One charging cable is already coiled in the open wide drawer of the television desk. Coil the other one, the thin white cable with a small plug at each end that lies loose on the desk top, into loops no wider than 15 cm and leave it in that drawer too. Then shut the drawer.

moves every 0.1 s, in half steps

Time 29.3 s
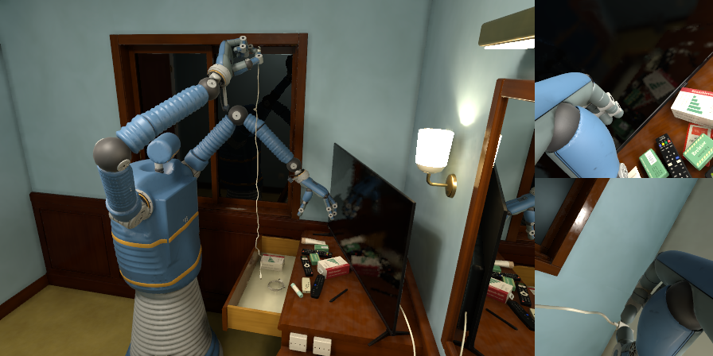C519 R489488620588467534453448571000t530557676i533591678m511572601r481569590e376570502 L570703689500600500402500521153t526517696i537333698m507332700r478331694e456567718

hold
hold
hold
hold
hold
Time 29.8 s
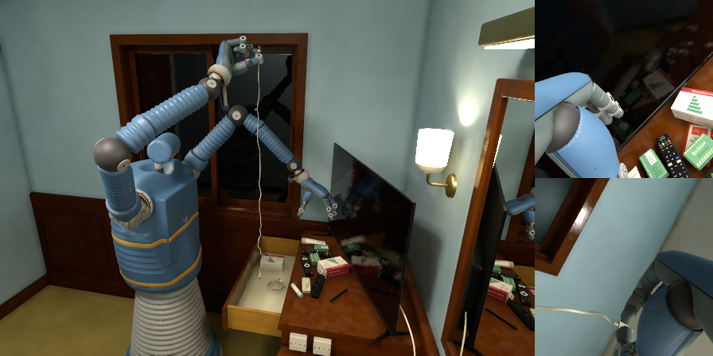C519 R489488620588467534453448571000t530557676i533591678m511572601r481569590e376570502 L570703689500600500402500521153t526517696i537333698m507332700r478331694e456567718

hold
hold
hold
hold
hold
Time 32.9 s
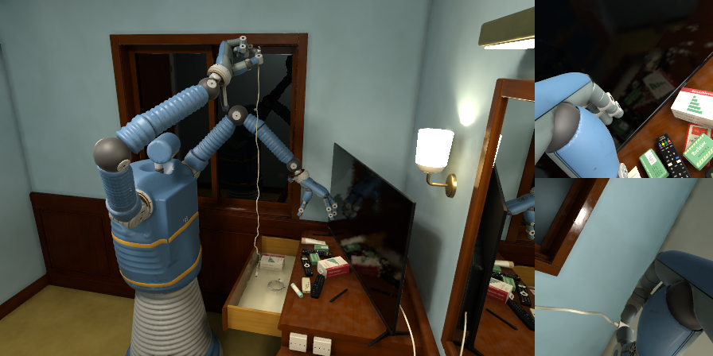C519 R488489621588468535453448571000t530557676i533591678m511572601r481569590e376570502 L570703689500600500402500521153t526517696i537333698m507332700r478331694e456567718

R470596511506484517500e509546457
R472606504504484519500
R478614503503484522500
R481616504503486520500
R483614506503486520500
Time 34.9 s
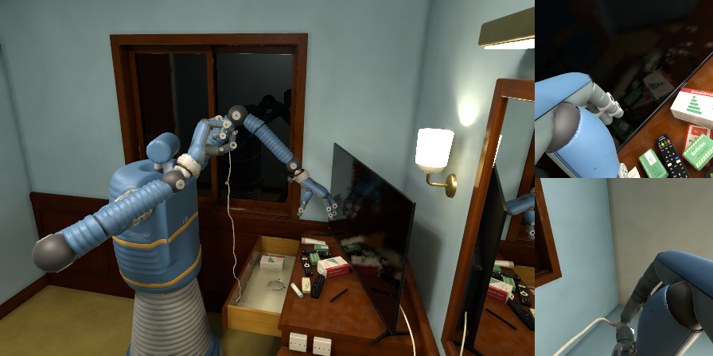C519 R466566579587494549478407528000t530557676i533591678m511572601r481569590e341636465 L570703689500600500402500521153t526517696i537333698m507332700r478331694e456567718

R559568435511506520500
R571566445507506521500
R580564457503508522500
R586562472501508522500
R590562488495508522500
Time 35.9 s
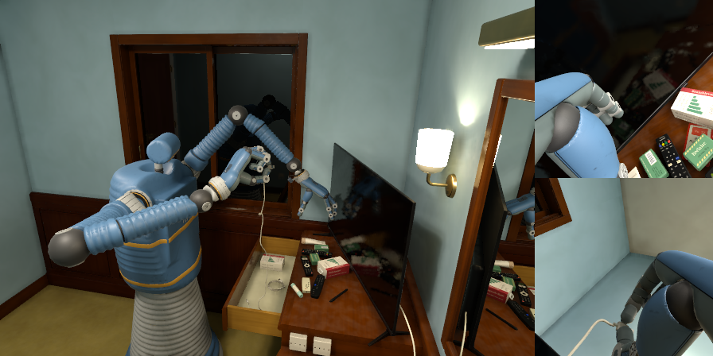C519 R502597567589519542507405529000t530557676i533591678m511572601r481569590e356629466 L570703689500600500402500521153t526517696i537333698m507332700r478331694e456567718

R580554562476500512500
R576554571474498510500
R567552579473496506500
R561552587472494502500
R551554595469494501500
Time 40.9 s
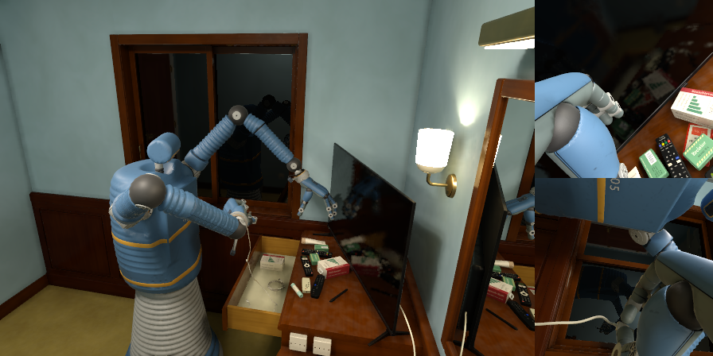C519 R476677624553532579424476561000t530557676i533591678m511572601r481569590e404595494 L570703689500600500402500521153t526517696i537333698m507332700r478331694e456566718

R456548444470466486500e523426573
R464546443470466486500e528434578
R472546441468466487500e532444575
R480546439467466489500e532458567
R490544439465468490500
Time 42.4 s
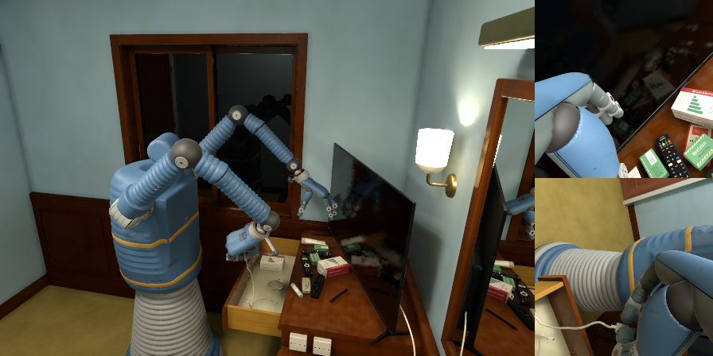C519 R476713586509578562402518491000t530557676i533591678m511572601r481569590e426577538 L570703689500600500402500521153t526517696i537333698m507332700r478331694e456566718

R553550471465472490500e566530592
R539534483475482491500
R519514492487492495500
hold
hold
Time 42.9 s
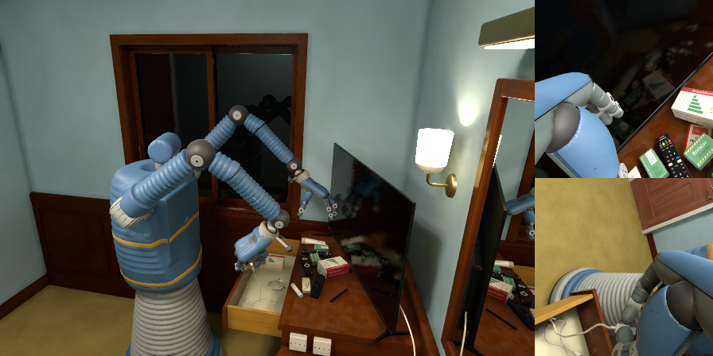C519 R483721582504587550405519474000t530557676i533591678m511572601r481569590e434580550 L570703690500600500402500521153t526517696i537333698m507332700r478331694e456566718

hold
hold
hold
R499500496
R499500494
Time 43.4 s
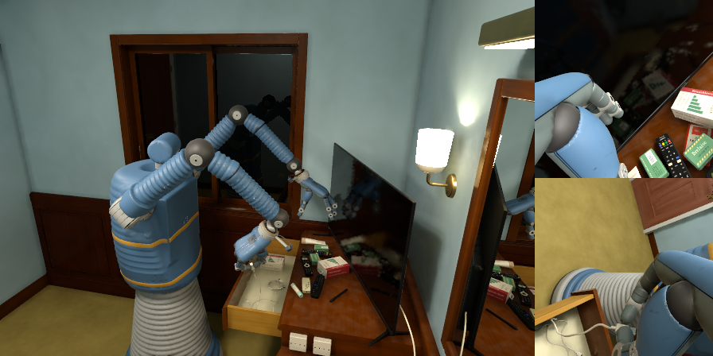C519 R483721582505587549405519475000t530557676i533591678m511572601r481569590e434580550 L570703689500600500402500521153t526517696i537333698m507332700r478331694e456566718

hold
hold
R497498497
hold
hold
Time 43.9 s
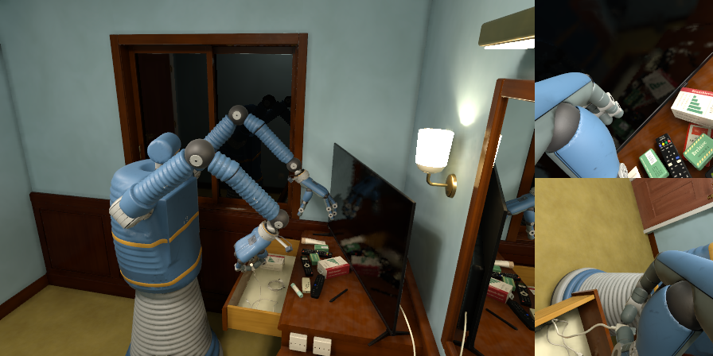C519 R483721581505587549405520475000t530557676i533591678m511572601r481569590e434580550 L570703689500600500402500521153t526517696i537333698m507332700r478331694e456566718

R519518496489494496500
R544540494480486492500
R566560499471478490500
R576570507471472488500
R575572522473468490500e566580602
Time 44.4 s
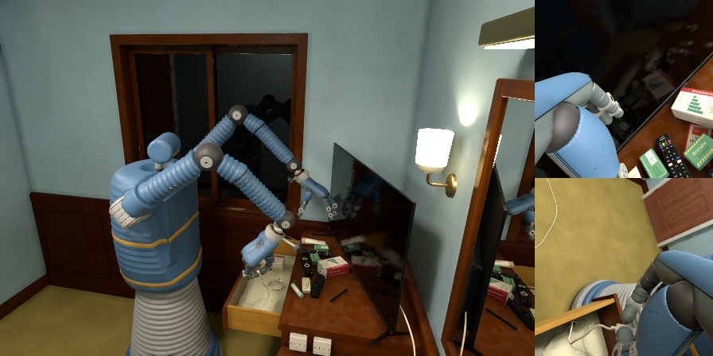C519 R493731580504593538410519462000t530557676i533591678m511572601r481569590e442586563 L570703689500600500402500521153t526517696i537333698m507332700r478331694e456566718

R568574536475466491500e560586599
R547572555480464492500e549580598
R523572573484462493500e539572598
R499568586491462496500
R487566593496464499500
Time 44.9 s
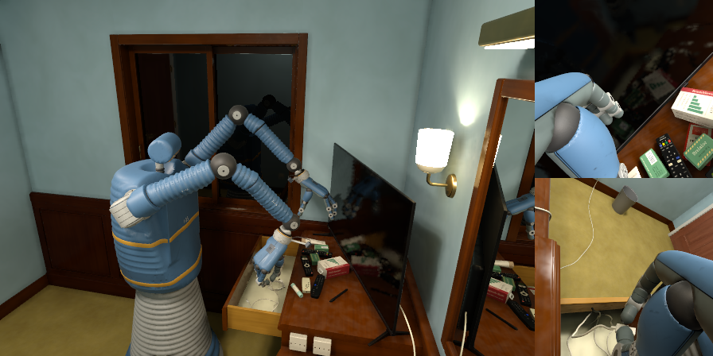C519 R503747591497597525425514436000t530557676i533591678m511572601r481569590e451601584 L570703690500600500402500521153t526517696i537333698m507332700r478331694e456566717

R485564594500466500500e524566550
R488564591502466500500e524568533
R496560581503466497500e524568513
R502556571505464493500e520560514
R507550558504462491500e515550511
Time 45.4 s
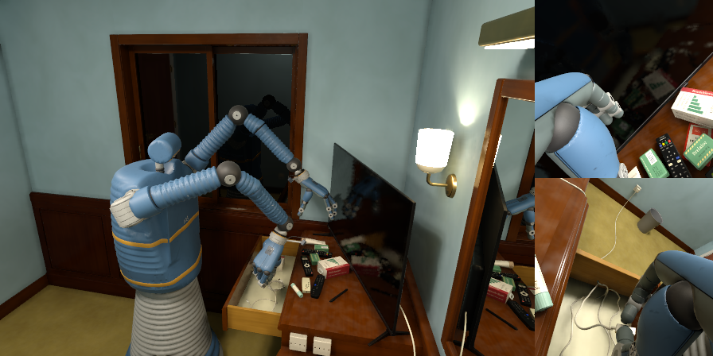C519 R500761609490597523443514419000t530557676i533591678m511572601r481569590e455613593 L570703689500600500402500521153t526517696i537333698m507332700r478331694e456566717

R506544546504460489500e512540509
R506538536501460487500e510534506
R505536530501460487500e509530502
R506532525499460486500e507528503
R503528522499460486500e508526500
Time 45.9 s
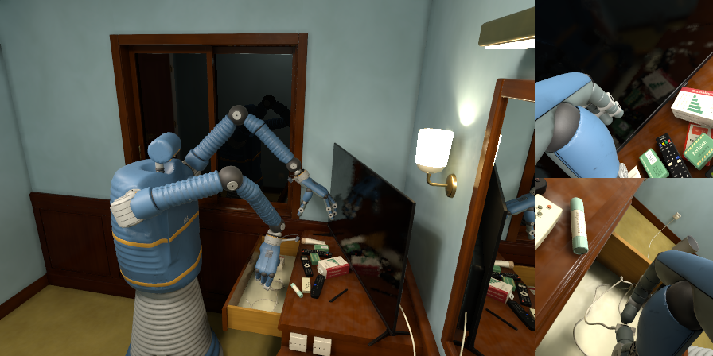C519 R503772619491597520475518405000t530557676i533591678m511572601r481569590e456619595 L570703690500600500402500521153t526517696i537333698m507332700r478331694e456566717

R502528516497458486500e507526496
R501526512497458488500e509526494
R502526510498458490500e508526492
R501524506498460490500e510528490
R501524504496460491500e509530488
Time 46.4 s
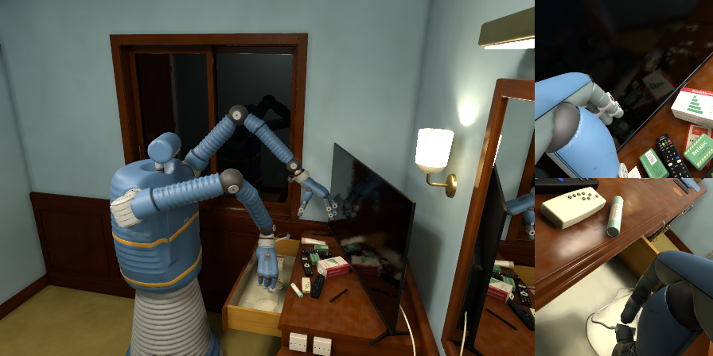C519 R504778622492598515509516402000t530557676i533591678m511572601r481569590e458622595 L570703689500600500402500521153t526517696i537333698m507332700r478331694e456566717

R500522502496460491500e510530481
R502522500496458491500e510530479
R497522497494458491500e511532475
R493524495494458493500e511534475
R487524495494460493500e510534473
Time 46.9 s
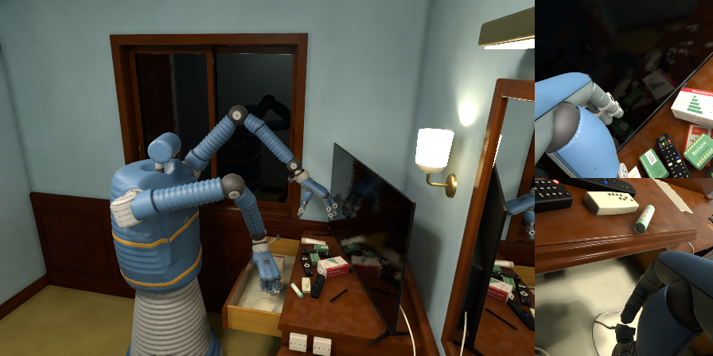C519 R504784622494599509541511409000t530557676i533591678m511572601r481569590e459626591 L570703689500600500402500521153t526517696i537333698m507332700r478331694e456566717

R486526491494460493500e511538467
R479530488493460495500e511542467
R477538481493464495500e512550462
R473544473491470498500e511558460
R470546468492476500500e511566450
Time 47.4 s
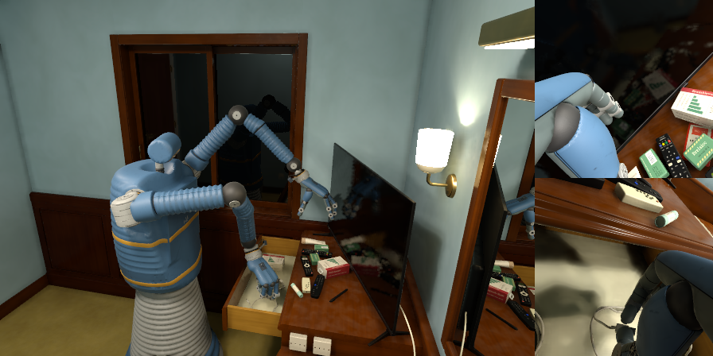C519 R500792619496600502566504425000t530557676i533591678m511572601r481569590e461634584 L570703689500600500402500521153t526517696i537333698m507332700r478331694e456566717

R468542466492482502500e508562455
R470534468492488502500e505548468
R475526473494492501500e503534485
R484516483497496503500e502524491
R492504492
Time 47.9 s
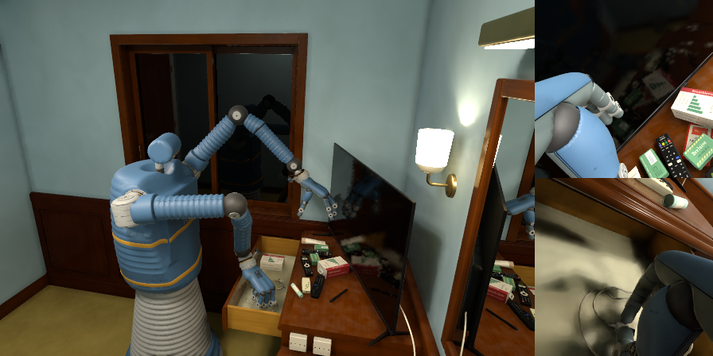C519 R495800613494600496574501432000t530557676i533591678m511572601r481569590e462643577 L570703689500600500402500521153t526517696i537333698m507332700r478331694e456566717

R497498497
hold
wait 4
R498496498
hold
hold
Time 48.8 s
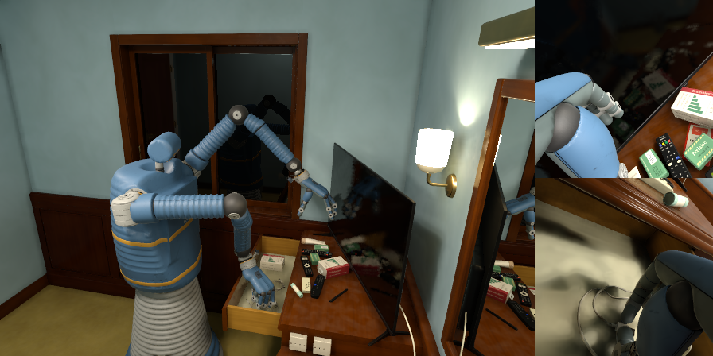C519 R495800612494600495574502432000t530557676i533591678m511572601r481569590e463643577 L570703689500600500402500521153t526517696i537333698m507332700r478331694e456566717

R498500500t500502499i500498499e501516494
R498504500t501500500i500499500e501524485
Rt500498500i500502500e501524485
Rt500497500i500503500
R498496498t499495500i499506500m500500501r500500501e500512492
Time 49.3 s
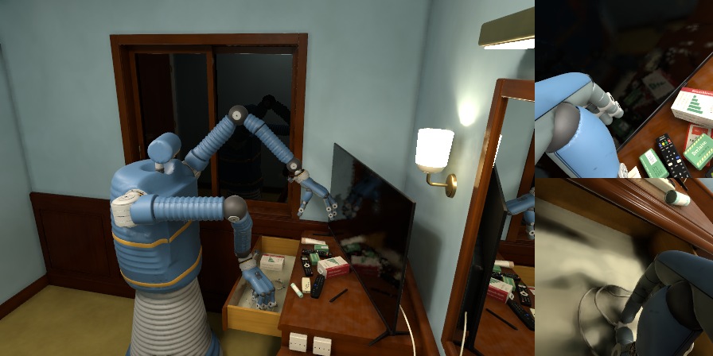C519 R495801612494600495573502432001t530555676i533592678m511572601r481569590e463645575 L570703689500600500402500521153t526517696i537333698m507332700r478331694e456566717

R498492498t500494500i499508500m500499508r500498507e500512484
R498478498t500496500m500497512r501496510e499502480
R500460498m500498512r501496511e498482484
R498442498m499500509r500499508e497462486
R498426498m499501506r500500506e495448487
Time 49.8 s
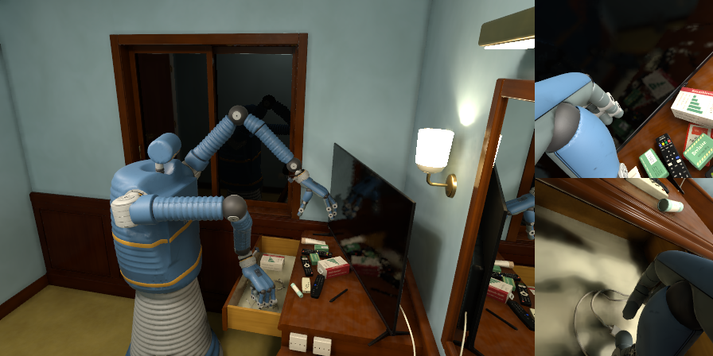C519 R495796612494600495574501432009t530550676i532600678m511569615r482564602e462642572 L570703689500600500402500521153t526517696i537333698m507332700r478331694e456566717

R496410499502502498500e493440477
R495402497502506498500m500500502
R493402495505508495500r500500501
R492412494505510493500
R490428494505510493500
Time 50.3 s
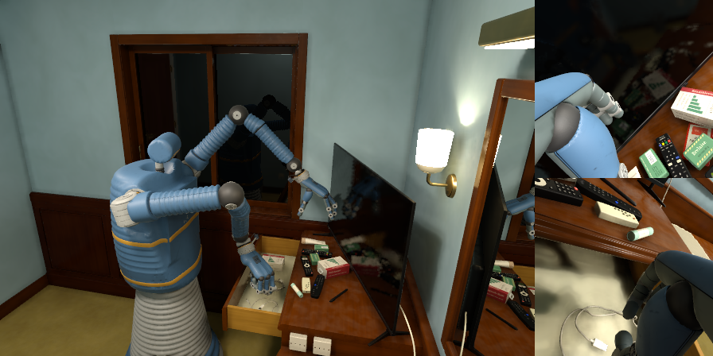C519 R494775612498600498571500429010t530550676i532601678m511569619r482565606e460626567 L570703689500600500402500521153t526517696i537333698m507332700r478331694e456566717

R495444495505510495500e489468480
R495466497e494488481
hold
hold
hold
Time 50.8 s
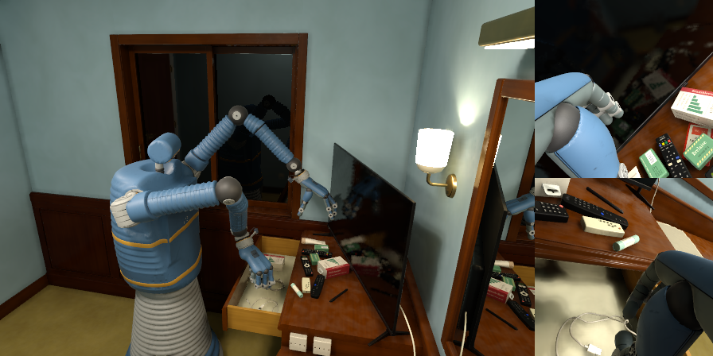C519 R494768612500600500568500426010t530550676i532601678m511569619r482565606e458621564 L570703689500600500402500521153t526517696i537333698m507332700r478331694e456566718

hold
hold
Rt500495506i500504505m500501507
Rt499478518i499527519m498508535
Rt499454522i502550522m497544568
Rt500443513i505556512m499580569
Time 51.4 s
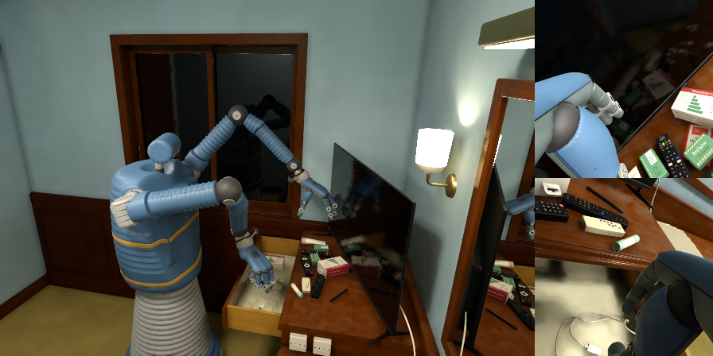C519 R494768612500600500568500426034t529536689i531619693m509572643r482565606e458621564 L570703689500600500402500521153t526517696i537333698m507332700r478331694e456566717

Rt498458502i507532501m502580541
R498496498i508516497m503554512
Rt498492498m502526500
Rt499496499
hold
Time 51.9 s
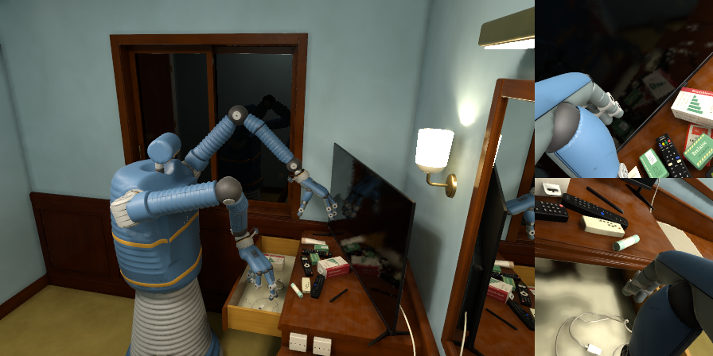C519 R494768611500600500568500426154t526483696i541666699m511667700r482565606e458621564 L570703689500600500402500521153t526517696i537333698m507332700r478331694e456566717

hold
hold
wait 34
R498498498500534500500t500514502i501493501m500493500
R500498498500572500500t500519502i501488501m500488500e514546527
R498498500500606500500i500490500m500488500
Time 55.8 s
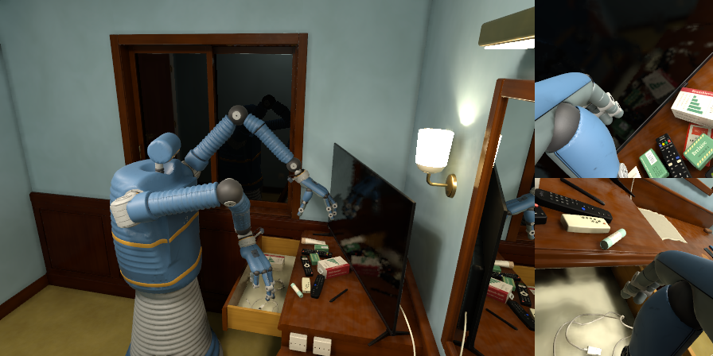C519 R494768611500600501553500415139t526495698i542658702m511661699r482565606e459624566 L570703689500600500402500521153t526517696i537333698m507332700r478331694e456566717

R498498500500616500500t500512500m500488500e518572533
R495498503500596502500t500512500i500493499m500488500
R492500502500570502500t500513500i500489500m500488500e502494569
R494498499500548500500t500513500i500489500m500488500e489444605
R500494498500542498500t500510500i500489500m500488500e482432619
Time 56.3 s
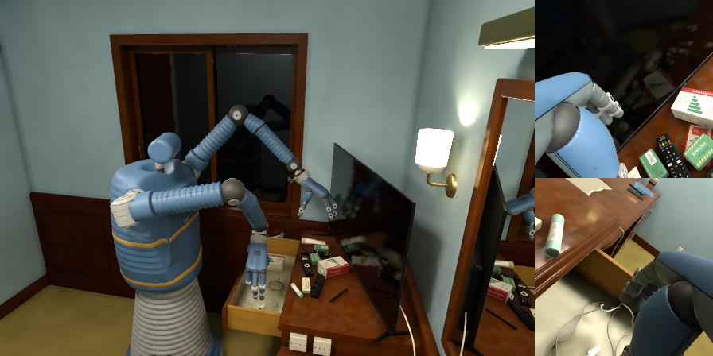C519 R493769611500600500487500401102t526515698i541643700m511642699r482565606e460627578 L570703689500600500402500521153t526517696i537333698m507332700r478331694e456566717

R502490500500540500500t500509500i500489500m500488500e484458598
R502492500500540500500t500508500i500489500m500488500e487480579
R503490495505534505500t500508500i500489500m500488500e495496534
R504488491513524511500t500508500i500488500m500488500
R505482487522520517500t500508500i500488500m500488500
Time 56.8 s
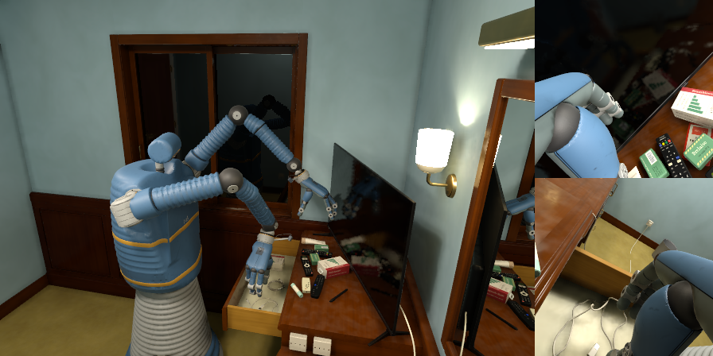C519 R494767611496600505458503409067t526529698i541624700m511621699r482565606e457619591 L570703690500600500402500521153t526517696i537333698m507332700r478331694e456566717

R505478485529520520500t500508500i500488500m500488500
R503478485529526518500t500509500i500487500m500489500
R501478485528530514500t500509500i500494500m500495500
R499476488523534511500t500503500i500494500m500497500e502516430
R499474486518538506500t500503500e498502445
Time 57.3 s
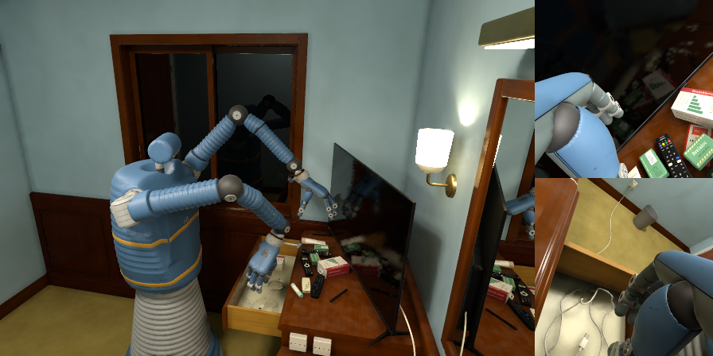C519 R494763610488596526438514422044t526539698i541610700m511609700r482565606e459621572 L570703689500600500402500521153t526517696i537333698m507332700r478331694e456566717

R499476486515540505500t500505499i500495499m500496499r500500499e495494460
R497478486515542503500t500501500i500499500m500499500r500500501e492486467
R497480488516540500500t500501500e490482467
R497480488516540500500r500500501e490482467
R497482488516540500500e490484465
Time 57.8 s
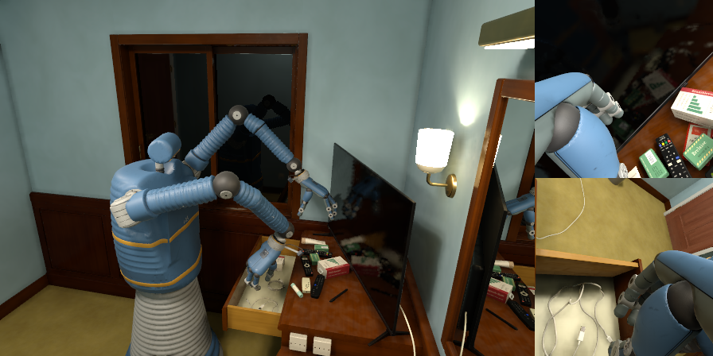C519 R495758608498592540417521448040t526542698i541608700m511607699r482565607e456615563 L570703689500600500402500521153t526517696i537333698m507332700r478331694e456566718

R495484489516540500500e490488463
R493486489518540500500e490488463
R494488491518538500500e490492463
R492492494519538502500e492498465
R491498498517540502500e495504468
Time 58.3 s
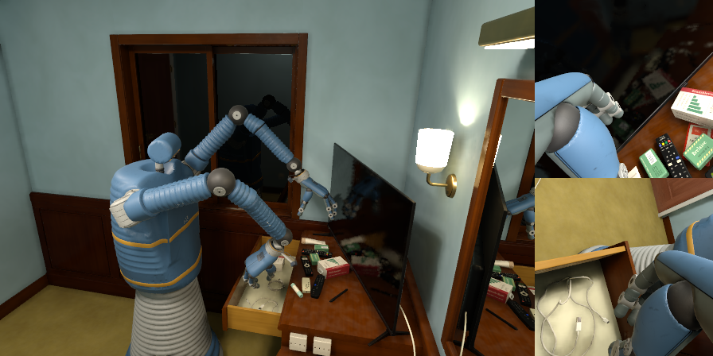C519 R495756607513585551405526480040t526542698i541608700m511607699r482565607e452608554 L570703689500600500402500521153t526517696i537333698m507332700r478331694e456566718

R488504501517540504500e495506470
R488506501517540502500e495508470
R488508501517540504500e495510470
R488508503517540504500e498514472
R488506503515540505500e498514474
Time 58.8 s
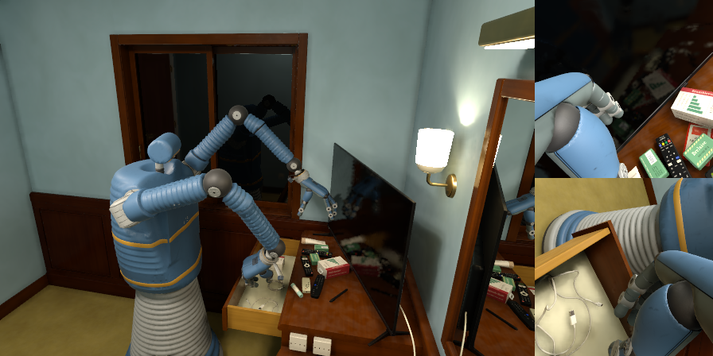C519 R494758608528579555404524515040t526542698i541608700m511607699r482565607e450607547 L570703689500600500402500521153t526517696i537333698m507332700r478331694e456566718

R488506503513538505500e498514474
R488506503514538507500e499516476
R488506503514540509500e499516478
R490508502512540509500e499516478
R491506504512540509500e498520472
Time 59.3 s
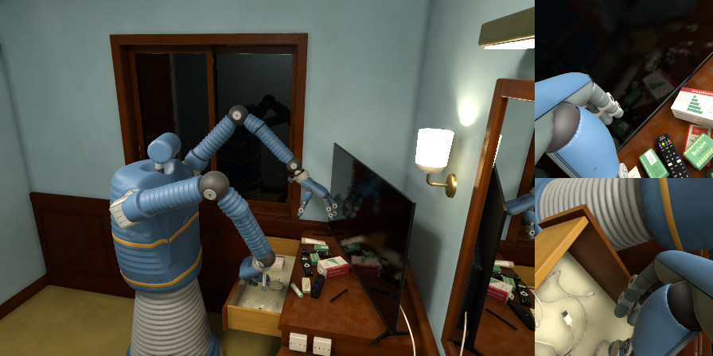C519 R493760609540576551413515546040t526542698i541608700m511607699r482565607e448607540 L570703689500600500402500521153t526517696i537333698m507332700r478331694e456566718

R492504502510530508500
hold
hold
hold
hold
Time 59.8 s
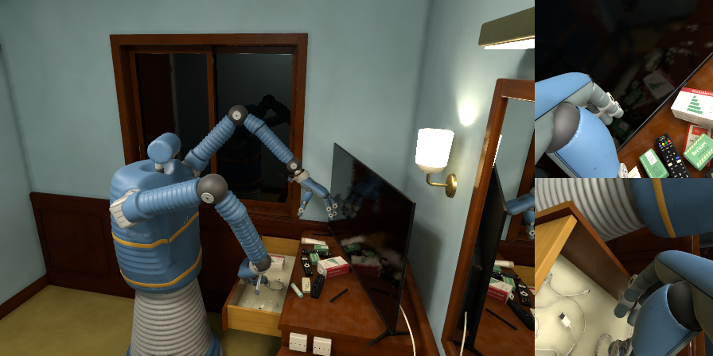C519 R493760609543575550418511555040t526542698i541608700m511607699r482565607e447609536 L570703689500600500402500521153t526517696i537333698m507332700r478331694e456566718

hold
hold
R496498501
hold
hold
R498498500
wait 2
R496498501503514503500
R497500503504528509500
